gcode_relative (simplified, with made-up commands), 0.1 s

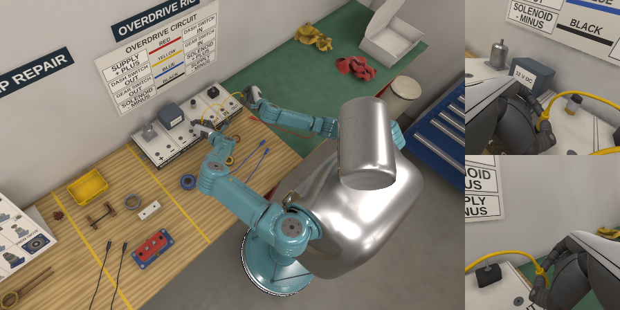R 634 -162 117, 68 23 -69, 52 -82 24, 2, tips 17 34 106, 18 57 108, 6 45 63. L 677 43 63, 68 -57 -46, -65 -76 -3, 2, tips 18 -34 107, 18 -57 108, 6 -45 63. Base. Camera 76 513 1141, 30 -37 -88, -67 -73 8

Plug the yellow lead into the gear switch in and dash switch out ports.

T1 G91 G1 X0.0 Y0.0 Z0.0 A0.0 B0.0 C0.0 S0.0
T2 G91 G1 X-0.7 Y-0.1 Z-2.0 A0.8 B-0.8 C0.0 S0.0
T2 M100 (thumb) 0.0 -4.9 -3.0
T2 M100 (index) 0.0 4.0 -2.9
